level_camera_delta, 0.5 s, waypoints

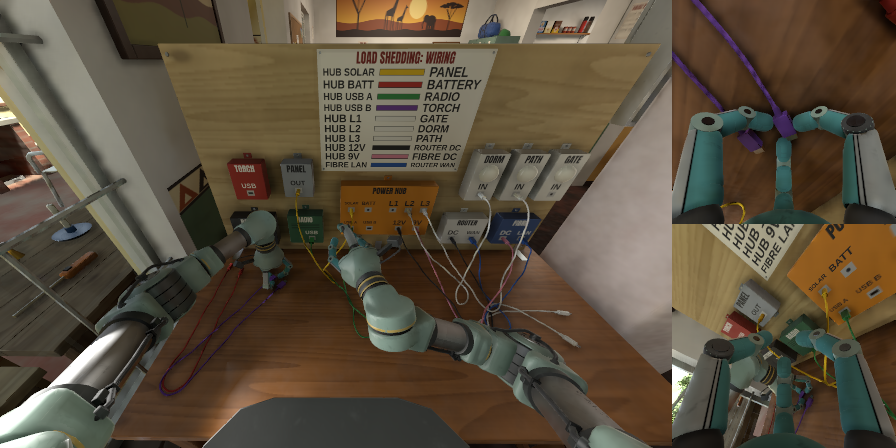R 18 351 431, -32 0 95, 16 99 6, 32, tips 0 -24 147, 21 12 147, -21 12 146. L -213 610 509, 0 100 0, -83 0 55, 25, tips 0 20 132, 18 -11 132, -18 -11 132. Base. Head 0 36. Camera 609, 0 59 81, 100 0 0

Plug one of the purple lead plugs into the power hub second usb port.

R500500500500501500501t500499500i501500500m500500501 L499502500500499500489t500496498i493505497m507505497
